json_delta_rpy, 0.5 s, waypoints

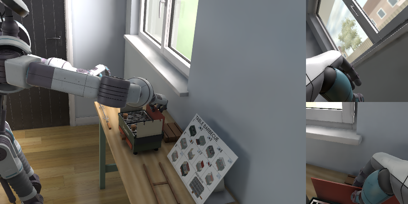R 775 -84 206, 7 48 -87, 100 -6 4, 1, tips 22 48 153, 30 68 154, 6 69 154. L 654 549 183, 60 41 -69, -56 -39 -73, 20, tips 21 -38 153, 30 -78 155, 6 -78 155. Base. Camera 43 -1601 1053, 38 82 -43, 92 -39 7

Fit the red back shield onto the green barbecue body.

{"right": {"position": {"x": 0.1, "y": 0.1, "z": -0.6}, "grip": 0.15, "thumb": {"thumb_x": -0.1, "thumb_y": -9.5, "thumb_z": -0.3}, "index": {"index_x": 0.0, "index_y": 8.9, "index_z": 0.1}, "middle": {"middle_x": 0.0, "middle_y": 8.8, "middle_z": 0.1}}, "left": {"position": {"x": 0.3, "y": -0.2, "z": 0.3}, "grip": 0.17, "thumb": {"thumb_x": 0.8, "thumb_y": 0.3, "thumb_z": -0.1}, "index": {"index_x": 0.0, "index_y": -0.7, "index_z": -0.5}}, "base": {"forward": 0.2, "left": 0.0, "turn_left": 0.0}}
